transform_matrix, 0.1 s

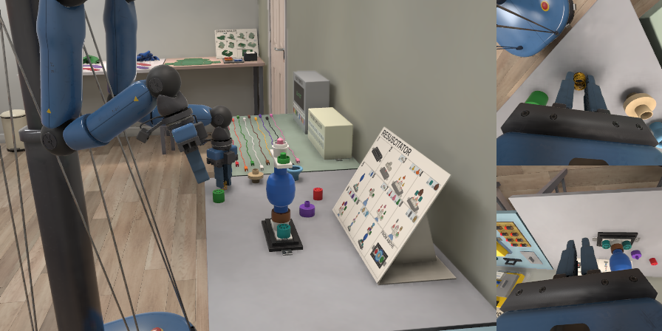R 356 -289 232, 33 -9 -94, -23 96 -17, 12. L 346 205 24, 0 0 -100, 70 71 0, 22. Base. Camera 532 -1345 623, -6 94 -33, 100 6 -3
right matrix: -0.915 -0.235 0.327 0.356 -0.277 0.957 -0.087 -0.289 -0.293 -0.170 -0.941 0.232; gripper: 0.012
left matrix: -0.712 0.702 -0.001 0.346 0.702 0.712 0.004 0.205 0.003 0.002 -1.000 0.024; gripper: 0.022
base: 0.000 0.000 0.000

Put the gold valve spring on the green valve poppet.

left matrix: -0.712 0.702 0.001 0.353 0.702 0.712 0.004 0.196 0.002 0.003 -1.000 0.045; gripper: 0.016
